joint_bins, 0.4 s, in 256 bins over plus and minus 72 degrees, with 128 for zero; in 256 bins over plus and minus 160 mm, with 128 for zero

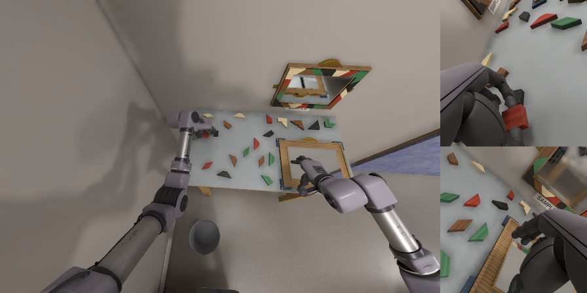R joints -7 56 128 -141 72 -148, 396 -305 140, 0 0 -100, 100 0 0, 96, tips 15 -12 123, 26 105 124, 5 106 125, -16 106 122, -40 102 103. L joints 34 -9 69 22 -81 -54, 613 106 39, 0 0 -100, -53 85 0, 12, tips 15 -26 108, 22 -63 110, 5 -44 63, -12 -42 56, -28 -40 51. Torso joints 529. Base. Head 4 65. Camera 220 4 759, 42 3 -91, 7 -100 0

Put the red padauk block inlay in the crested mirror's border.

127 130 128 129 127 129 255 128 128 128 128 128 128 128 128 128 128 128 128 128 128 128 128 127 128 128 128 128 0 128 128 128 128 128 128 128 128 128 128 128 128 128 128 128 128 124 104 123 128 128
